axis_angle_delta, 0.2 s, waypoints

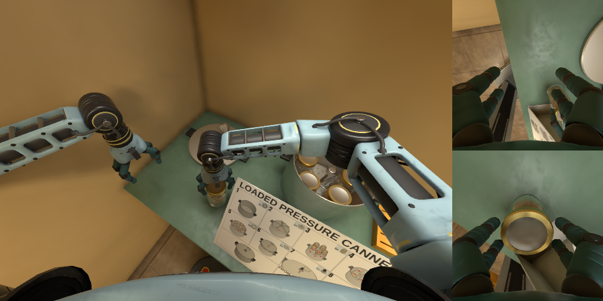R 386 38 132, 0 -1 -100, 24 -97 1, 75, tips 19 -46 131, 19 46 131, -19 46 131, -19 -46 131. L 404 269 229, 0 0 -100, 76 -65 0, 76, tips 18 47 131, 19 -46 131, -19 -46 131, -19 46 131. Base. Head 0 53. Camera 128 2 684, 60 0 -80, 0 -100 0

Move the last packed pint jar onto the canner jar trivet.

right position: 0.0 0.0 -0.1; rotation: 0.01 0.00 1.00 34.2; gripper: 7.6; index: 0.0 0.1 0.0; middle: 0.0 0.1 0.0; ring: 0.0 0.0 0.0
left position: 0.0 0.0 0.0; rotation: 1.00 0.00 -0.04 0.1; gripper: 7.7; thumb: 0.0 0.0 0.0; index: 0.0 0.0 0.0; middle: 0.0 0.0 0.0; ring: 0.0 0.1 0.0
base: 0.0 0.0 0.0
head: -0.1 0.0
